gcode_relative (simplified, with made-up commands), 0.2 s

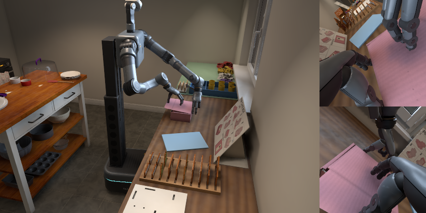R 413 -124 103, 3 -2 -100, 99 -14 3, 87, tips 17 -6 123, 28 97 125, 6 97 125, -17 97 121. L 568 -132 57, 0 1 -100, 3 100 1, 96, tips 17 13 122, 29 -106 123, 6 -107 125, -13 -40 67. Base. Camera 449 -1839 891, -8 90 -44, 99 10 2

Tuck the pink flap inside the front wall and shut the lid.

T1 G91 G1 X-2.9 Y-0.3 Z-13.4 A-0.9 B-6.2 C0.0 S87.4
T2 G91 G1 X0.0 Y0.0 Z0.0 A0.0 B0.0 C0.0 S95.6
